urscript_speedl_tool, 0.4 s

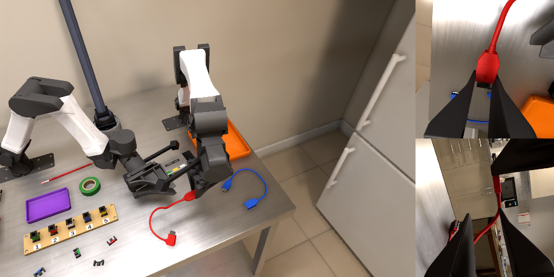R -97 681 462, 61 3 -79, 1 -100 -4, 33. L -31 655 431, 3 100 0, -47 1 88, 21. Camera 1601, 0 72 69, 100 0 0

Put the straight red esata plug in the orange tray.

speedl(in_tool([-0.205, 0.064, -0.082, -0.01, -0.01, 0.02]), a=5) # right
rq_move(121) # right
speedl(in_tool([-0.057, 0.034, -0.216, 0.56, -0.17, 0.20]), a=5) # left
rq_move(200) # left
